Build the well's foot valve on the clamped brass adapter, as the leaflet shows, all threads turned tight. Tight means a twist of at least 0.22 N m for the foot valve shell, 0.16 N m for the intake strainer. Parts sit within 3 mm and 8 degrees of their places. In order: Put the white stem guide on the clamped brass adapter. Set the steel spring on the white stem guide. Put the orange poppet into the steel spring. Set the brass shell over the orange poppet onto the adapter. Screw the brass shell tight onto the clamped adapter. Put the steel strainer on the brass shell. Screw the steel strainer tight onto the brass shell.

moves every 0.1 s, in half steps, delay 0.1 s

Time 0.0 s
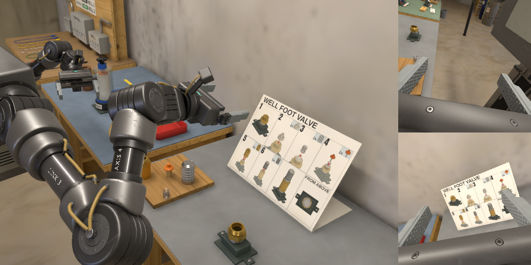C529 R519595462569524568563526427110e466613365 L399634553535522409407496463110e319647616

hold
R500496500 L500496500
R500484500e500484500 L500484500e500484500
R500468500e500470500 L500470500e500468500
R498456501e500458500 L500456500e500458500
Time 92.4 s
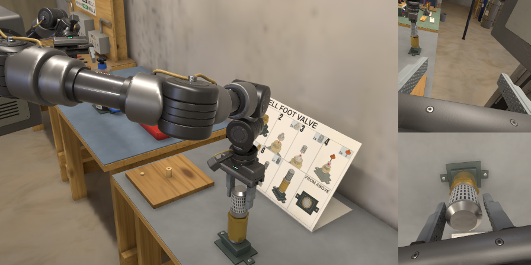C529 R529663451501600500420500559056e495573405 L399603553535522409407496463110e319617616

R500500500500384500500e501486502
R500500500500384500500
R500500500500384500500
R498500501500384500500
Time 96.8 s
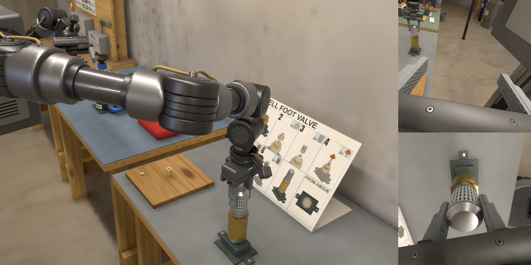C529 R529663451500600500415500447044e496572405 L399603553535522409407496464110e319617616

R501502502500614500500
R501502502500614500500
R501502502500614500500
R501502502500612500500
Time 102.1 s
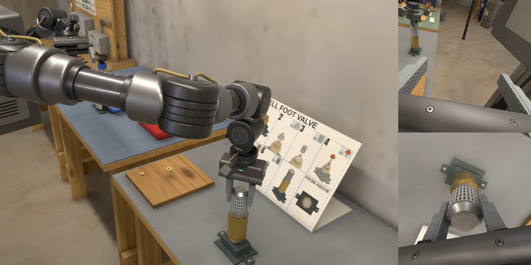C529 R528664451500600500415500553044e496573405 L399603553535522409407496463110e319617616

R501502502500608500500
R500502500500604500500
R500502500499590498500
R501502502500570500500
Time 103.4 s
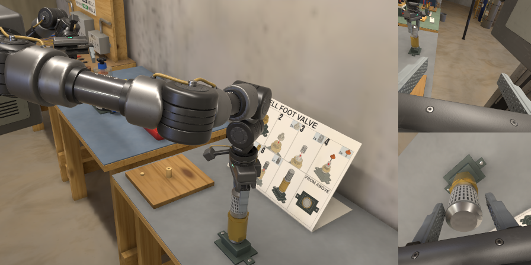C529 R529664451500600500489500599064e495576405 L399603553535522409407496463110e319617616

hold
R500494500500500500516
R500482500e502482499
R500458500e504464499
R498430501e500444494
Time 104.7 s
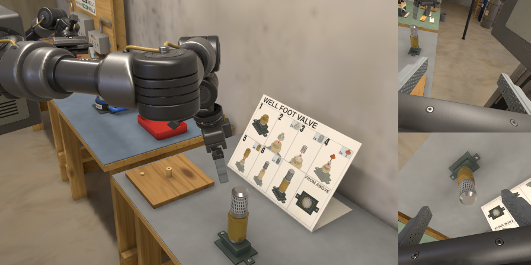C529 R513634449524597503489499599110e488556389 L399603553535522409407496464110e318617616

hold
hold
hold
hold
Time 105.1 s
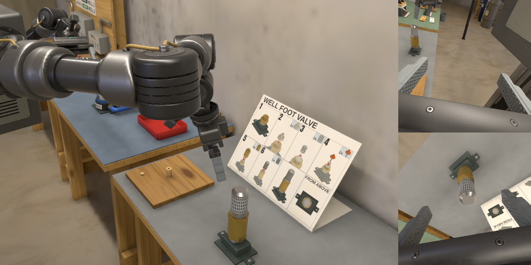C529 R513634449524597503489500599110e488556389 L399603553535522409407496464110e318616616

hold
hold
hold
hold
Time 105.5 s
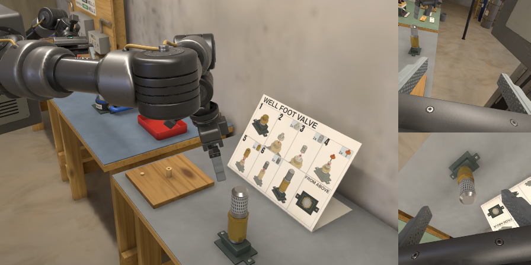C529 R513634449524597503489500599110e488556389 L399603553535522409407496463110e318616616

hold
hold
hold
hold
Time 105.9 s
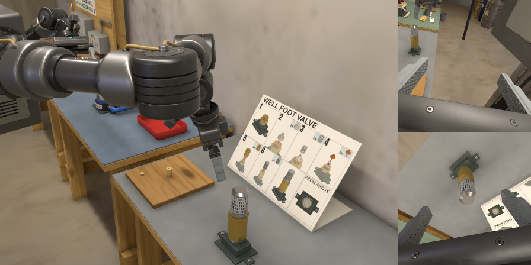C529 R513634449524597503489500599110e488556389 L399603553535522409407496463110e318616616

done
